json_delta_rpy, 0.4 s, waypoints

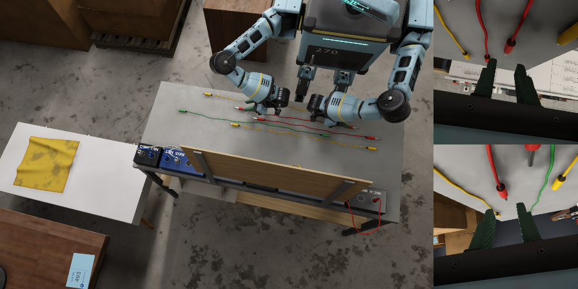R 321 -358 52, 2 -77 -64, 100 3 -1, 32. L 312 114 51, -3 76 -65, -100 -3 2, 28. Base. Camera 1021 -155 1441, -31 -20 -93, -26 96 -11

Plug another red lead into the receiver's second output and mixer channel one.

{"right": {"position": {"x": -0.1, "y": -16.1, "z": -34.6}, "rotation": {"roll": 0.5, "pitch": 0.2, "yaw": -0.8}, "grip": 0.22}, "left": {"position": {"x": -1.6, "y": 15.7, "z": -36.1}, "rotation": {"roll": -0.4, "pitch": -0.1, "yaw": 0.1}, "grip": 0.22}, "base": {"forward": 0.0, "left": -0.2, "turn_left": 0.0}}
